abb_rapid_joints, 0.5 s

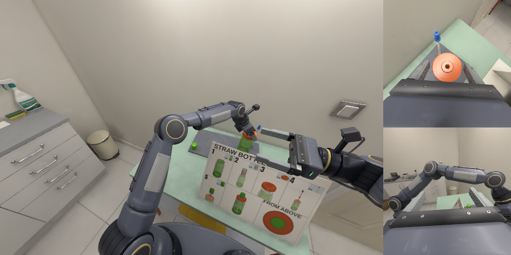R joints 13 -11 -3 119 68 82 70, 345 -131 400, 27 96 -7, 96 -28 -2, 110. L joints -21 62 25 51 -23 50 154, 623 -183 191, 26 -55 -80, -90 -44 0, 86. Torso joints 515. Base. Camera 54 18 686, 73 17 -67, 23 -97 0
T_ROB_R: MoveAbsJ [12.9,-11.4,-3.0,118.8,67.6,81.7,69.8], vmax, fine, tool0;
T_ROB_R: g_MoveTo 110.0;
T_ROB_L: MoveAbsJ [-20.6,62.1,25.0,51.0,-22.8,49.8,153.7], vmax, fine, tool0;
T_ROB_L: g_MoveTo 85.9;
Set_torso [514.6];
Set_base [0.0,0.0,0.0];

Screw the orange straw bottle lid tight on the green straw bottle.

T_ROB_R: MoveAbsJ [11.9,-7.8,-2.2,114.3,62.8,79.2,57.1], vmax, fine, tool0;
T_ROB_R: g_MoveTo 107.0;
T_ROB_L: MoveAbsJ [-19.6,58.6,25.6,53.0,-21.7,51.3,153.2], vmax, fine, tool0;
